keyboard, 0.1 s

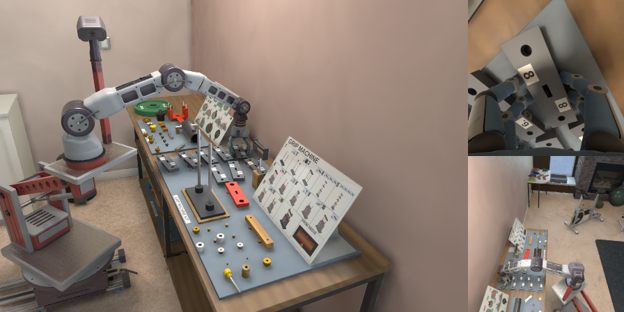R 55 767 1608, 0 100 0, 98 -1 -22, 51, tips 18 -39 146, 18 28 146, -18 44 146, -18 -24 146. Base. Camera 798, 2 44 90, 100 -4 0

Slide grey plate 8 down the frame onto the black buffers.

> x15 index 0 -1 0
